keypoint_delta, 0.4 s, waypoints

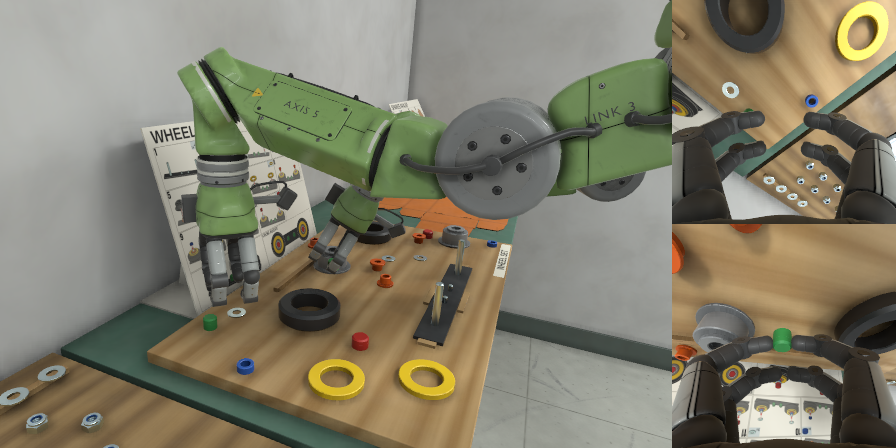R -10 327 738, -45 89 8, -17 0 -99, 16, tips 18 -17 131, 18 15 131, -18 11 129, -18 -11 129. L -128 283 527, 0 100 0, 38 0 -93, 38, tips 18 27 131, 18 -27 131, -18 -27 131, -18 27 131. Base. Camera 387, 1 33 94, 100 -4 0

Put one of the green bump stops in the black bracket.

R601497498493501462507501491t500501500i500498499m500502501r500498501 L482542547468500492529500508t500500500i500500500m500500500r500500500 B500500500
